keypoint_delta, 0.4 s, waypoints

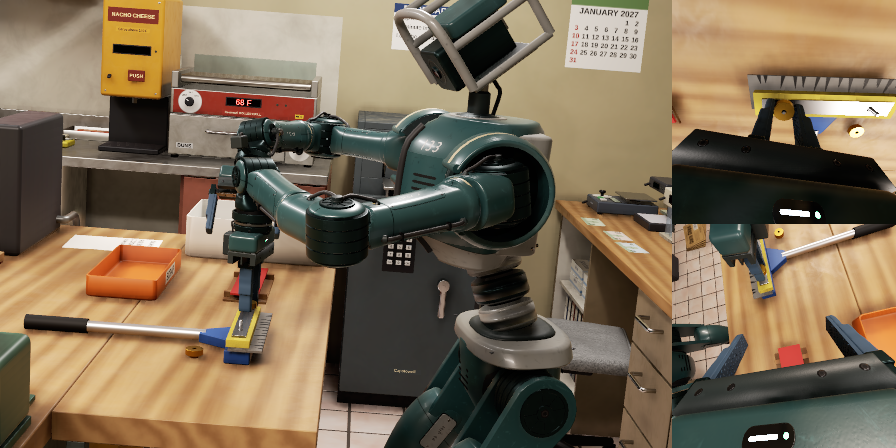R -141 377 1933, -3 75 -66, -100 0 5, 110. L -111 462 1746, 0 100 0, -21 0 -98, 26. Base. Camera 518, 1 18 98, 100 -7 0

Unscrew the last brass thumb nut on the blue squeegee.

R499500500501500500500499498 L500500501532500514468500482 B500500500
